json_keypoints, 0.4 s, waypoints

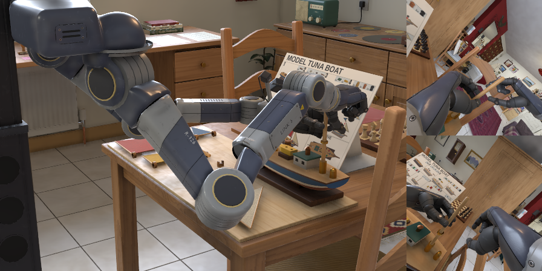R 615 -276 230, 48 13 -87, 84 22 50, 13, tips 15 27 124, 15 67 125, 6 43 74, -10 41 66, -22 39 60. L 616 -203 205, -27 -96 -3, -96 27 -4, 5, tips 15 -37 125, 24 -57 125, 6 -57 126, -10 -43 56, -22 -42 51. Base. Camera -359 -1230 651, 50 81 -32, 85 -52 -1
{"right": {"points": [556.9, -292.0, 333.9, 600.8, -279.7, 221.7, 628.7, -272.6, 238.3], "thumb": [15.0, 26.8, 124.0], "index": [15.1, 66.9, 125.2], "middle": [6.5, 43.2, 73.9], "ring": [-10.2, 40.5, 66.0], "little": [-21.8, 38.6, 59.6]}, "left": {"points": [648.7, -87.4, 208.9, 604.1, -199.4, 204.2, 628.3, -206.3, 205.2], "thumb": [14.8, -36.7, 124.7], "index": [23.6, -57.4, 125.0], "middle": [5.7, -56.5, 125.6], "ring": [-10.4, -43.1, 56.1], "little": [-21.9, -41.7, 51.2]}, "base": [0.0, 0.0, 0.000]}

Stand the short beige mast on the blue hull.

{"right": {"points": [556.9, -292.0, 333.9, 600.7, -279.8, 221.6, 628.9, -272.5, 238.4], "thumb": [14.9, 26.8, 123.9], "index": [15.0, 66.5, 125.2], "middle": [6.4, 43.4, 73.7], "ring": [-10.2, 40.7, 65.6], "little": [-21.1, 39.4, 58.9]}, "left": {"points": [648.9, -87.7, 196.2, 606.7, -200.4, 191.6, 625.9, -205.9, 192.4], "thumb": [15.1, -48.1, 121.3], "index": [22.7, -52.7, 123.5], "middle": [5.9, -50.7, 122.5], "ring": [-10.7, -42.7, 55.5], "little": [-21.1, -40.8, 52.0]}}
